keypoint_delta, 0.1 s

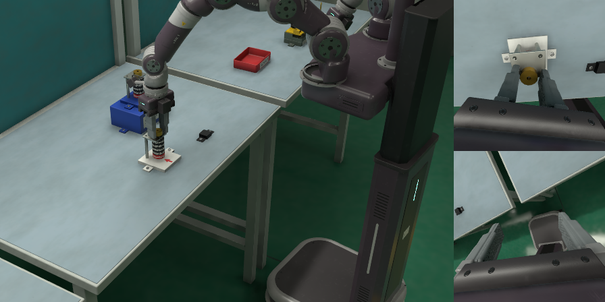R 347 866 1991, -43 90 2, 67 30 68, 94. L -178 969 1564, 0 100 0, 71 0 70, 34. Base. Camera 1925, 1 55 83, 100 -2 0

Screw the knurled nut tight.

R500500500 L500500500469499480530499520 B500500500
